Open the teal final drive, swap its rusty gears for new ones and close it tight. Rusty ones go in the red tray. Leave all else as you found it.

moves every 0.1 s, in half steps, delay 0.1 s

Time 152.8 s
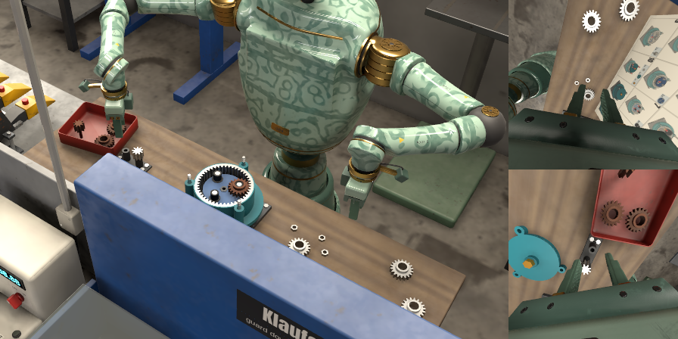C545 R412819608499600500495500600044e408757682 L562797517500600500460500408029e632746538

R611480432502504499500
R611480432500504500500
R611480432499504498503
R609480433499504498500
R609480433500504500504
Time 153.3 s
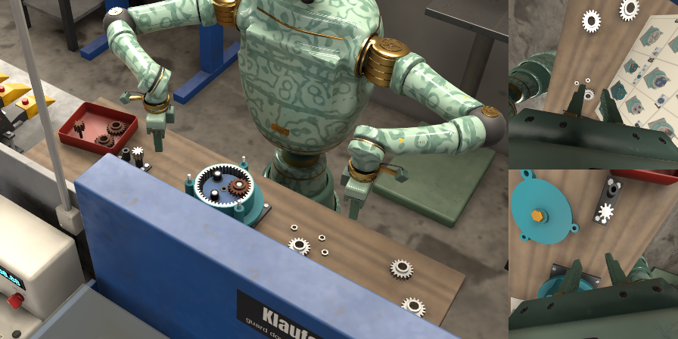C545 R442814589499600500500500600044e408762656 L562797517500600500460500408029e632746538

R611482432500504500500
R611486432499504498500
R611490432499504498500
R611496432500504500500
R607500434499504498500
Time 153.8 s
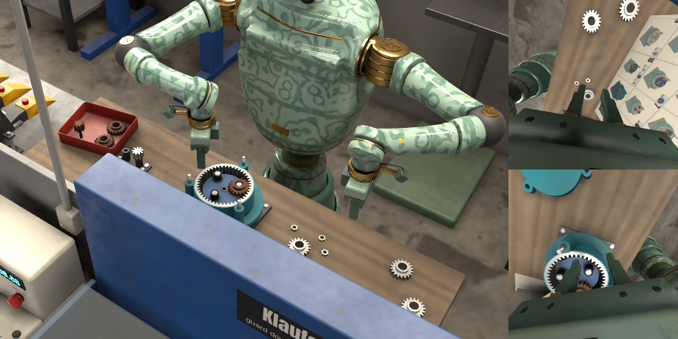C545 R472810570499600500504500600048e420763625 L562797517500600500460500408029e632746538

R601500438499504498500
R579500453
R554500466
R525500483
R507498496
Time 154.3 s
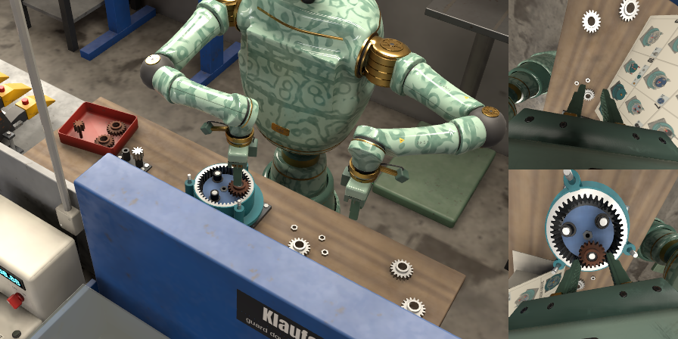C545 R494811557499600500506500600048e439763605 L562797517500600500460500408029e632746538

hold
hold
R498516501
R499532503500502500500
R499536503
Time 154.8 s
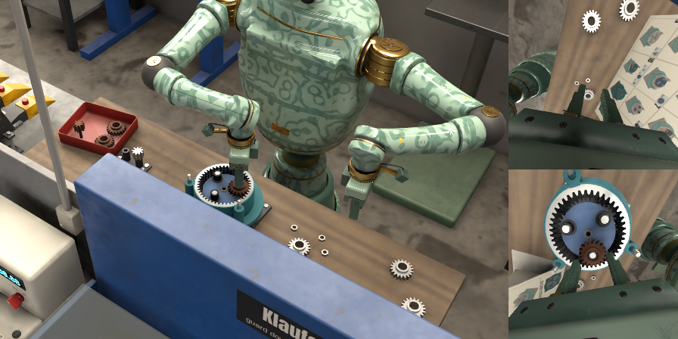C545 R494813557500600500506500600048e440764604 L562797517500600500460500408029e632746538

R498530501
R498518501
hold
hold
R501498502500500500460
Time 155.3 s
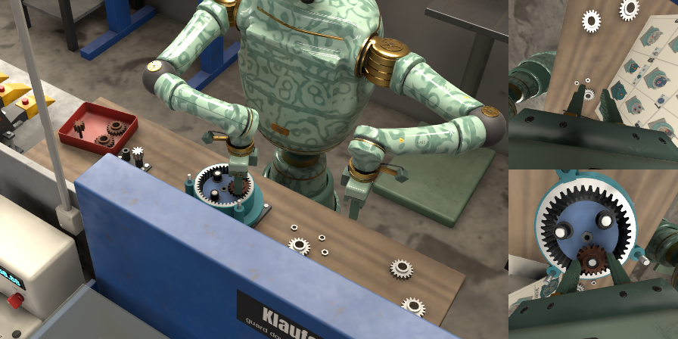C545 R494818557500600500507500600048e440768605 L562797517500600500460500408029e632746538

R501498502500500500460
R501498502500500500467
hold
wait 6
R501492502
R501488502
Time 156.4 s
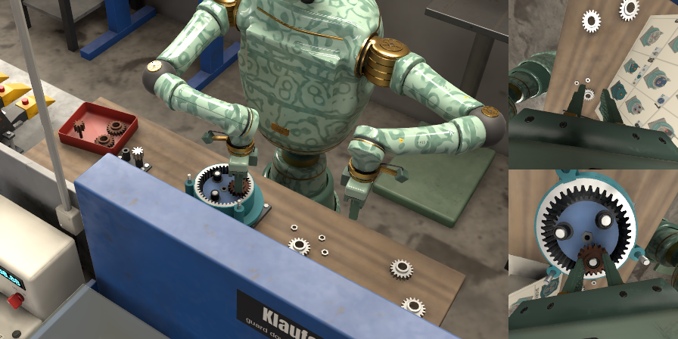C545 R494818557500600500507500600034e440768605 L562797517500600500460500408029e632746538

R501482502
R501482502
R501488502
hold
R501494502
